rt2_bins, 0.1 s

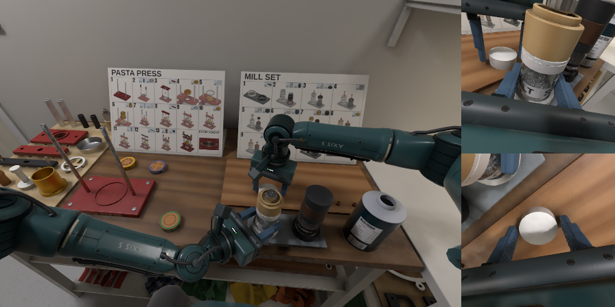R 458 -228 32, 0 0 -100, 68 73 0, 68. L 363 -182 55, 34 -92 -18, -94 -35 0, 51. Base. Camera 112 -22 498, 74 -20 -64, -26 -97 0

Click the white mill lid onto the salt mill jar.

0 128 128 128 128 128 128 96 128 128 128 128 128 128 159 128 128 128
